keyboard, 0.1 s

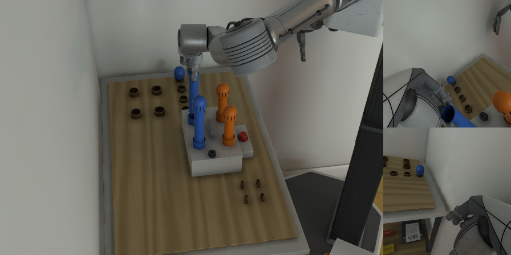R 369 1179 1704, -17 94 -28, -87 -1 49, 104, tips 9 -10 133, 25 112 135, 7 113 135, -11 113 131. L -2 994 1333, -1 100 0, 11 0 -99, 21, tips 15 -31 134, 26 -69 136, 6 -67 135, -12 -47 60. Base. Camera 2079, -1 68 74, 100 1 0

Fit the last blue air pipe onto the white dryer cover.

L> s1 x15
